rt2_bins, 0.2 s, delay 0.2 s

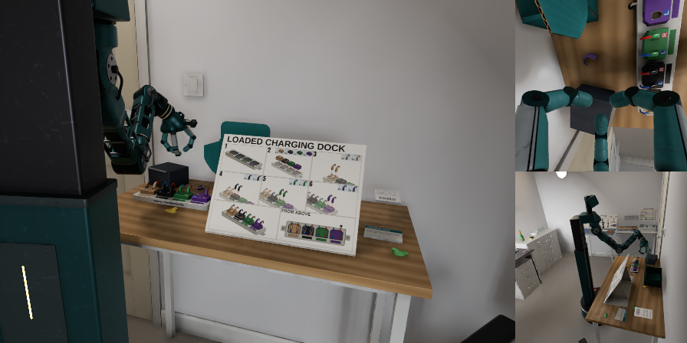R 599 -52 150, 17 -15 -97, -59 78 -22, 28, tips 0 -22 137, 19 11 137, -19 11 136. Base. Camera -661 -396 446, 96 4 -27, 5 -100 3

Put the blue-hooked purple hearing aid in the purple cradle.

0 135 119 109 127 158 160 207 128 128 128 128 128 128 128 128 128 128 128 128
